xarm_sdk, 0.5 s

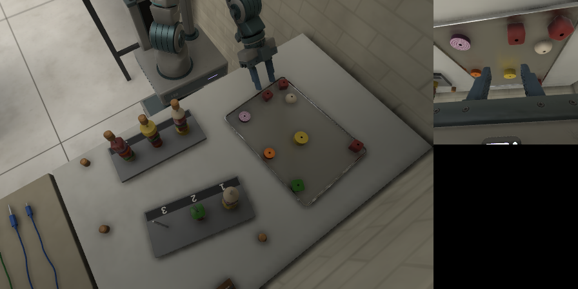R 464 163 101, 60 3 -80, -7 100 -1, 45. Base. Camera 804 -213 712, -35 20 -92, 51 86 -1
arm.set_servo_cartesian([464.1, 162.7, 101.1, -179.3, 37.2, -175.7])
arm.set_gripper_position(351)
base.move(0.0, 0.0, 0.0)

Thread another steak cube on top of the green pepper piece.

arm.set_servo_cartesian([451.8, 182.4, 88.5, -179.5, 37.2, -175.4])
